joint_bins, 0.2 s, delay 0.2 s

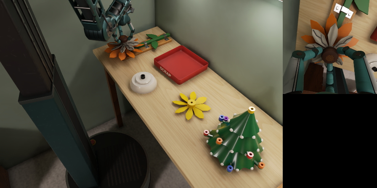R joints -61 11 82 26 -63 137, 245 389 117, 0 -1 -100, 14 -99 1, 49, tips 0 -32 152, 26 15 152, -30 17 152. Torso joints 840. Base. Camera 138 -679 805, 11 67 -73, 97 -23 -6

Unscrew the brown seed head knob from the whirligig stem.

136 139 112 162 94 53 48 128 136 125 118 122 123 138 122 125 128 128 128 128
